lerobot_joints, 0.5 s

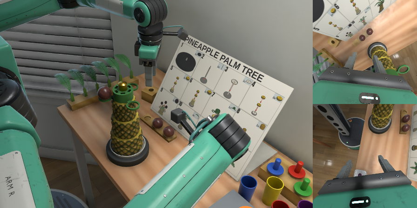R joints 98 106 -93 113 -58 98 -94, 325 -513 164, -14 51 -85, 97 26 0, 83. L joints 104 -14 -88 71 103 -93 -144, 492 -238 231, 0 0 -100, -77 -64 0, 51. Torso joints 565. Camera -1 -835 727, 52 60 -61, 76 -65 0
{"right_j1.pos": 97.9, "right_j2.pos": 105.7, "right_j3.pos": -93.1, "right_j4.pos": 112.6, "right_j5.pos": -58.4, "right_j6.pos": 98.3, "right_j7.pos": -94.5, "right_grip.pos": 75, "left_j1.pos": 103.9, "left_j2.pos": -14.3, "left_j3.pos": -88.1, "left_j4.pos": 70.7, "left_j5.pos": 103.2, "left_j6.pos": -92.9, "left_j7.pos": -144.3, "left_grip.pos": 47, "t1.pos": 565.2}

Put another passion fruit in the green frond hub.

{"right_j1.pos": 97.9, "right_j2.pos": 105.7, "right_j3.pos": -93.1, "right_j4.pos": 112.6, "right_j5.pos": -58.4, "right_j6.pos": 98.4, "right_j7.pos": -94.5, "right_grip.pos": 75, "left_j1.pos": 95.0, "left_j2.pos": -15.0, "left_j3.pos": -95.4, "left_j4.pos": 68.5, "left_j5.pos": 96.6, "left_j6.pos": -85.4, "left_j7.pos": -146.8, "left_grip.pos": 47, "t1.pos": 565.0}
